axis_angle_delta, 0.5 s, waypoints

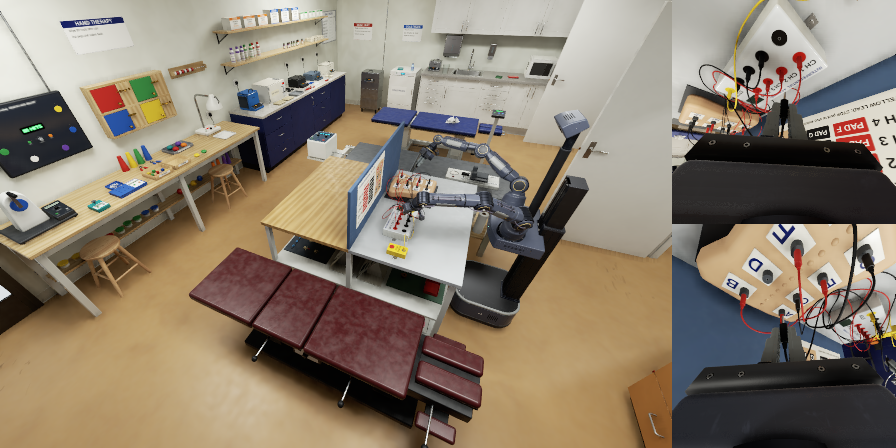R 757 -214 231, 43 43 -79, -74 67 -4, 11. L 690 392 211, 41 -40 -82, 75 66 5, 11. Base. Camera 474 1802 1270, 34 -69 -64, -90 -43 -2

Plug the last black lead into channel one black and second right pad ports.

right position: 3.2 -1.0 -7.5; rotation: 0.84 -0.39 -0.37 7.4; gripper: 0.0
left position: -1.2 0.6 -9.0; rotation: -0.83 -0.41 0.38 10.1; gripper: 0.0
base: 0.0 0.0 0.0
